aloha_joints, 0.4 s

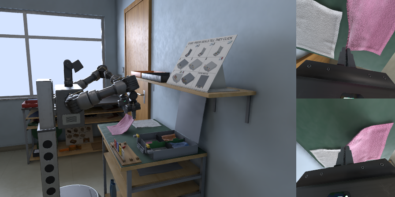R joints 112 17 -105 102 -64 11 88, 542 -68 918, 14 21 -97, -99 3 -14, 2. L joints 122 22 -124 106 -54 16 -98, 547 157 913, 13 -11 -99, -99 1 -14, 3. Torso joints 617. Base. Camera -53 -1699 1381, 40 90 -17, 91 -40 1
[2.127, 0.376, -2.165, 1.848, -0.946, 0.277, -1.703, 0.03, 1.947, 0.305, -1.841, 1.780, -1.120, 0.189, 1.540, 0.02, 0.617, 0.000, 0.000, 0.000]

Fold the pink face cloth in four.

[2.125, 0.379, -2.166, 1.845, -0.942, 0.270, -1.707, 0.05, 1.946, 0.303, -1.842, 1.771, -1.120, 0.191, 1.533, 0.04, 0.617, 0.000, 0.000, 0.000]
